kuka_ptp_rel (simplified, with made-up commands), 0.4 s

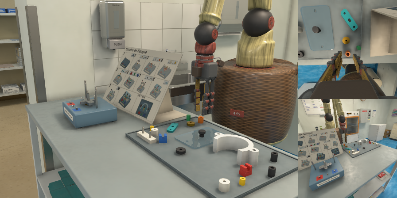R joints 10 2 45 114 0 19 9, 401 -67 70, 0 0 -100, -33 -94 0, 39. Torso joints 310. Camera 1337 393 401, -76 -58 -28, -61 79 0

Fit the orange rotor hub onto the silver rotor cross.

PTP_REL {A1 0.15, A2 0.28, A3 0.15, A4 -0.19, A5 0.01, A6 -0.22, A7 -0.16}
